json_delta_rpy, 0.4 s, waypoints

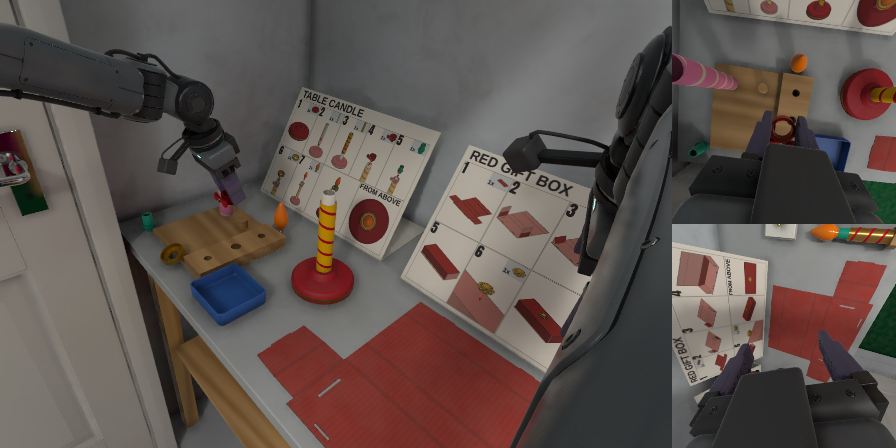R 426 -199 297, 33 4 -94, -89 -32 -33, 94. L 393 412 141, 34 -1 -94, -3 -100 0, 34. Base. Camera 33 -230 540, 61 58 -54, 72 -69 7

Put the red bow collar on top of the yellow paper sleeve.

{"right": {"position": {"x": -0.1, "y": -0.3, "z": 0.1}}, "left": {"position": {"x": 41.3, "y": -108.6, "z": 85.4}, "rotation": {"roll": -0.2, "pitch": 0.0, "yaw": -2.1}, "grip": 0.25}, "base": {"forward": 0.2, "left": 0.2, "turn_left": 0.0}}
